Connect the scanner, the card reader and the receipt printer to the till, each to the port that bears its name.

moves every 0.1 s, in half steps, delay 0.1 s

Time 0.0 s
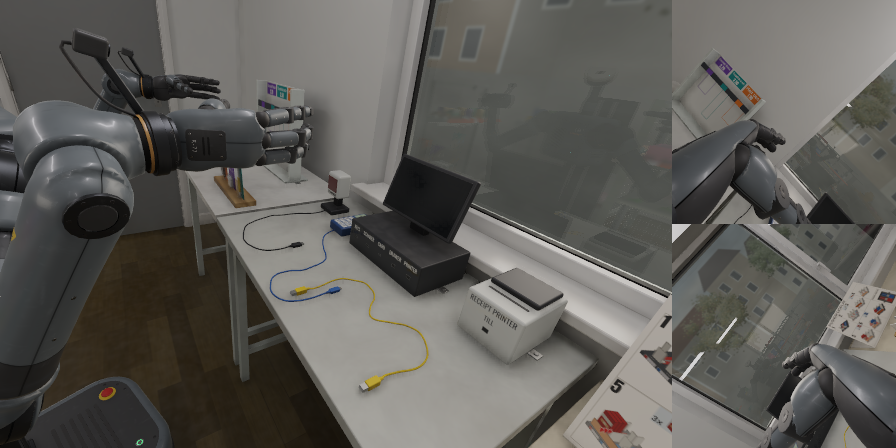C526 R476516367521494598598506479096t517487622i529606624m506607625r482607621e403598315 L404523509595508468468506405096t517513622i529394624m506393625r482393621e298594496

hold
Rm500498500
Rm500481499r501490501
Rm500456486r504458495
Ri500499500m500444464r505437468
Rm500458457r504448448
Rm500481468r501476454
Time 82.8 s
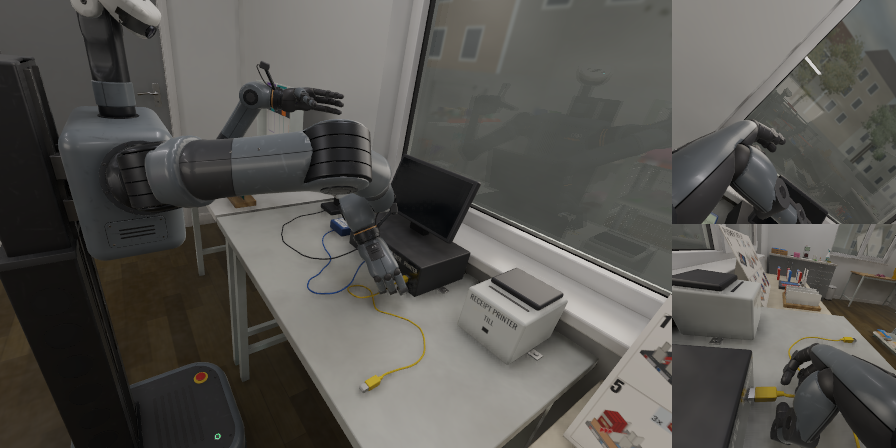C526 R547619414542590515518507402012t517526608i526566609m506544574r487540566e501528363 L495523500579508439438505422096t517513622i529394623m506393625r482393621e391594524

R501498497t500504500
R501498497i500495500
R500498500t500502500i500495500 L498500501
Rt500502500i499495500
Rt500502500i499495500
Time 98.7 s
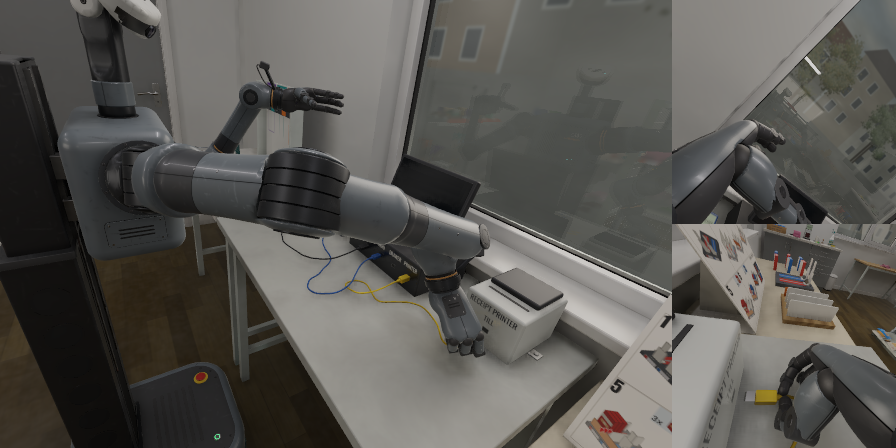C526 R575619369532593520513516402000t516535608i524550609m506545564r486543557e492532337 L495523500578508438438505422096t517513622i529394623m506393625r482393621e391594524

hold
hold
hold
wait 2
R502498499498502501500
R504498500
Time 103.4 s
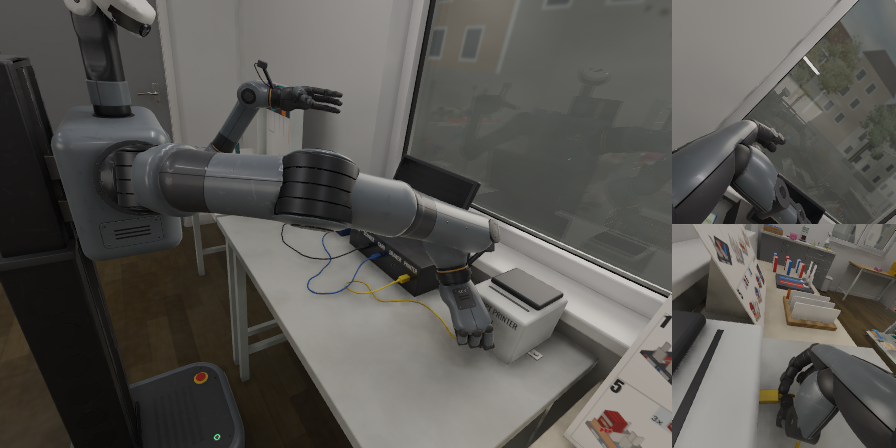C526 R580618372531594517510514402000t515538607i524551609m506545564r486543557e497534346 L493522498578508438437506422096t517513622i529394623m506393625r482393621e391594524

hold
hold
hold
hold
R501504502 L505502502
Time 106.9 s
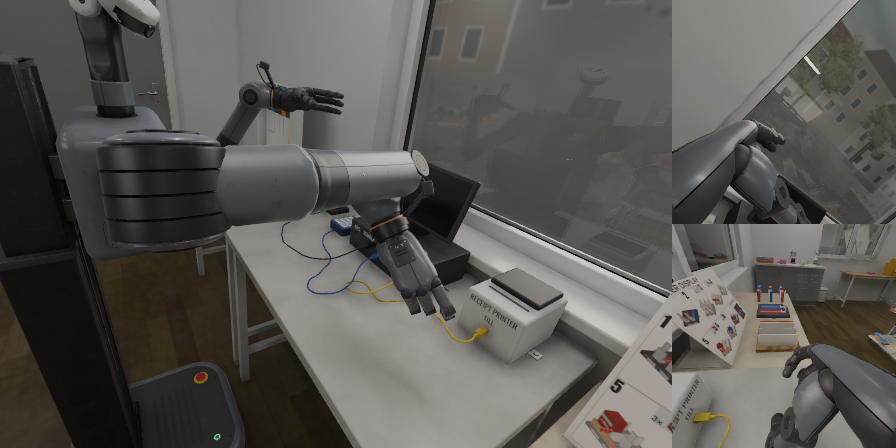C526 R548586360548586514512509401032t517513609i527579610m506543575r487540567e466525315 L495523499578508438438506422096t517513622i529394623m506393625r482393621e391594524

R500500500
hold
hold
hold
hold
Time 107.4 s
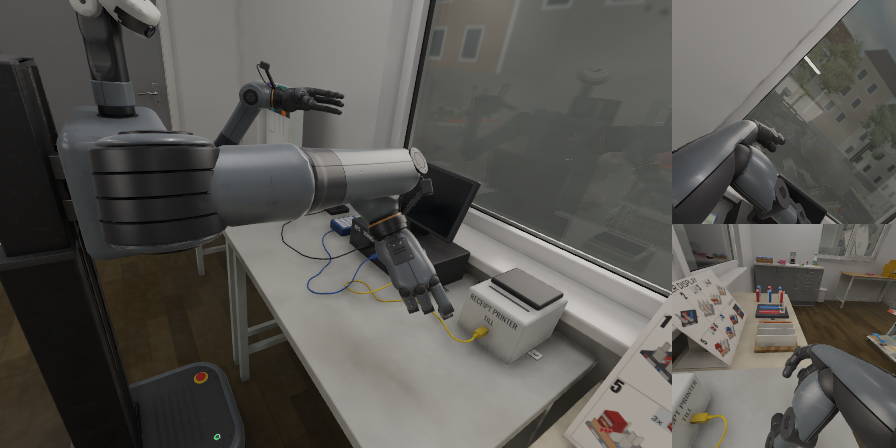C526 R547586360548587514512509401032t517513609i527579610m506543575r487540567e465525314 L495523499578508438438506422096t517513622i529394623m506393625r482393621e391594524

hold
hold
hold
hold
hold
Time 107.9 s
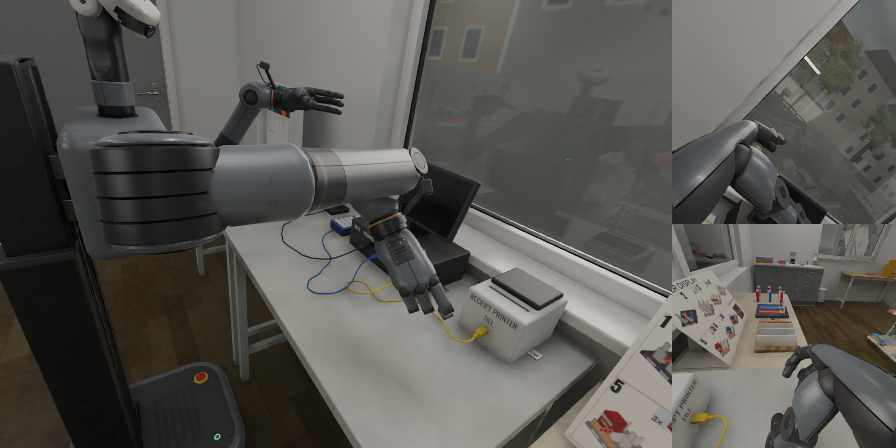C526 R547586360548587514512509401032t517513609i527579610m506543575r487540567e465525314 L495523499578508438438506422096t517513622i529394623m506393625r482393621e391594524

hold
hold
hold
hold
hold
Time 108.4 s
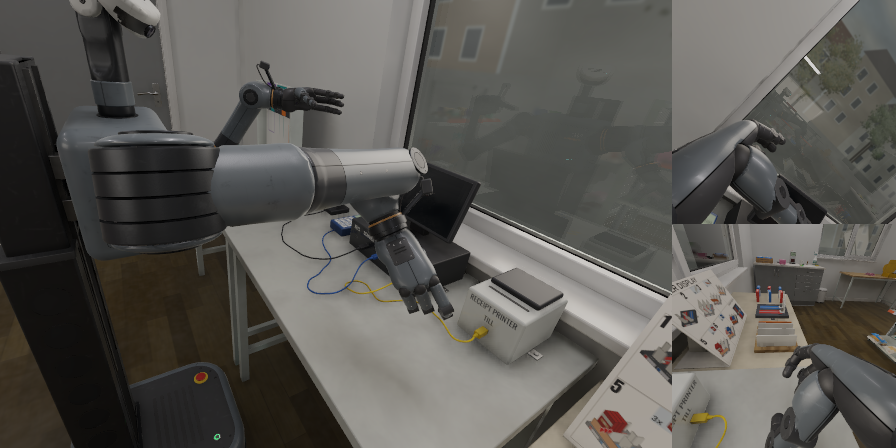C526 R547586360548587514512509401032t517513609i527579610m506543575r487540567e465525314 L495523499578508438438506422096t517513622i529394623m506393625r482393621e391594524

done
